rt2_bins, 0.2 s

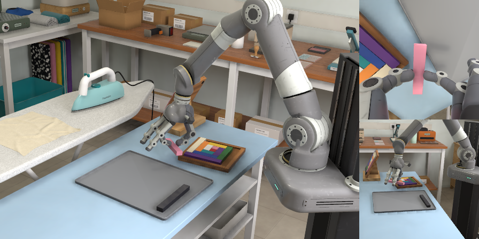R 427 -361 851, 14 4 -99, 95 28 15, 17, tips 0 -22 158, 30 111 168, 0 18 160, -30 111 167. Base. Camera 654 1381 1698, -13 -91 -39, -99 12 5

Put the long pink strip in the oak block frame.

0 88 108 128 127 129 164 251 128 128 128 128 128 128 128 128 128 128 128 128 128 128 128
